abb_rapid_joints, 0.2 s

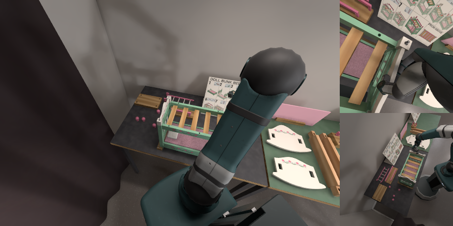R joints 64 20 114 46 -4, 246 -353 286, -30 51 -80, 41 -69 -59, 0, tips 37 26 107, 19 31 100, 6 35 100. Torso joints 727. Base. Camera 9 138 895, 57 -29 -77, -45 -89 0
MoveAbsJ [64.0,19.5,114.1,45.8,-4.3], vmax, fine, tool0;
g_MoveTo 0.0;
Set_thumb [36.9,26.0,106.5];
Set_index [18.9,30.8,100.3];
Set_middle [5.5,35.4,100.1];
Set_torso [727.5];
Set_base [0.0,0.0,0.0];

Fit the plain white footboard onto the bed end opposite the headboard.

MoveAbsJ [64.0,19.5,114.2,45.6,-4.3], vmax, fine, tool0;
g_MoveTo 0.6;
Set_thumb [41.9,28.0,103.5];
Set_index [19.9,36.8,106.3];
Set_middle [5.5,35.3,100.2];
